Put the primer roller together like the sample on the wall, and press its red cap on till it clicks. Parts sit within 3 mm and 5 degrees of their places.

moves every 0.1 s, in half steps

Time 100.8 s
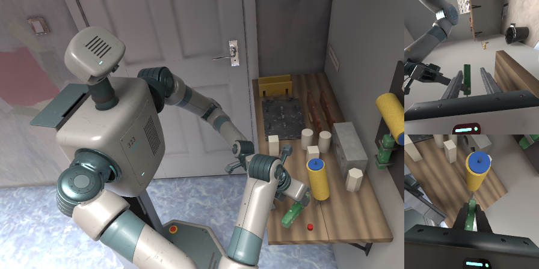C540 R542707404541589521566487426023e473691329 L521715409525500403501600500054e471723552

R450510528508524533500e530458509
R459520523506520527500e521460500
R471532515503512518500e510472491
R484536509503508510500e501486489
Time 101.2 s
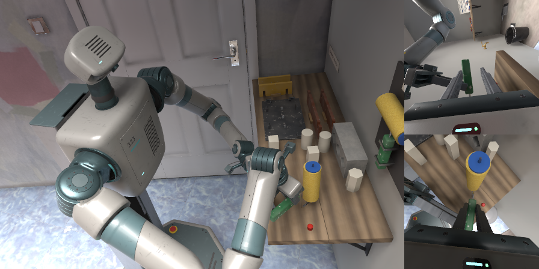C540 R537709408531593520560497420023e477685329 L521715409525500403501600500054e472723552

R492530502e497496490
hold
R497506499
hold
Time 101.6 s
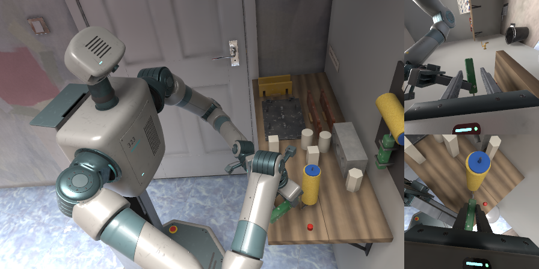C540 R536713408529594520558499419023e477685328 L521715409525500403501600500054e471723552

hold
R497504499 L502498474498500501500
R497508499 L509498449
L513498433
L513500435
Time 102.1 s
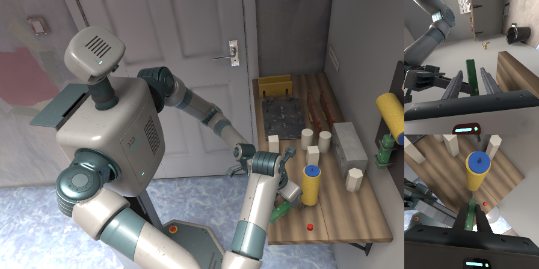C540 R536714408529594520558499419023e476686328 L522715403525499403500600499054e472727545

L509500455
L503500476500500500500
hold
hold
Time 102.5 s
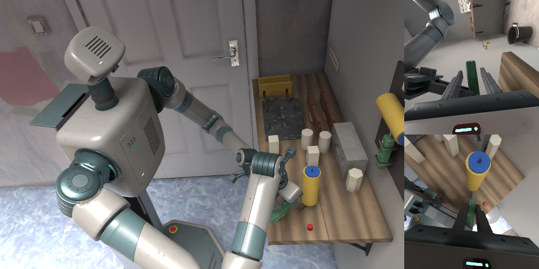C540 R536714408529594520558499419023e476686328 L524715397525499403500600499054e472730539

R498500501500500500500
L498500501500500500470
Le501498497
hold
